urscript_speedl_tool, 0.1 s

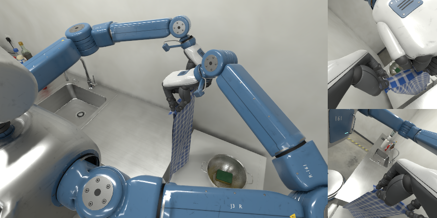R 60 539 536, -1 100 1, -84 -1 55, 0, tips 19 46 176, 32 64 176, 4 65 176, -14 61 79, -31 60 72. L 168 538 655, 0 100 -1, -84 1 55, 0, tips 25 -48 176, 33 -69 178, 8 -66 176, -14 -61 80, -31 -60 72. Camera 1149, 2 72 69, 100 -3 0

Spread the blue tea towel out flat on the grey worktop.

speedl(in_tool([-0.009, 0.144, 0.027, 0.00, 0.00, 0.00]), a=5) # right
rq_move(255) # right
set_thumb([0.000, 0.000, 0.000]) # right
set_index([0.000, 0.000, 0.000]) # right
set_middle([0.000, 0.000, 0.000]) # right
set_ring([0.000, 0.000, 0.000]) # right
set_little([0.000, 0.000, 0.000]) # right
speedl(in_tool([-0.002, 0.143, 0.015, 0.00, 0.00, 0.00]), a=5) # left
rq_move(255) # left
set_thumb([0.000, 0.000, 0.000]) # left
set_index([0.000, 0.000, 0.000]) # left
set_middle([0.000, 0.000, 0.000]) # left
set_ring([0.000, 0.000, 0.000]) # left
set_little([0.000, 0.000, 0.000]) # left
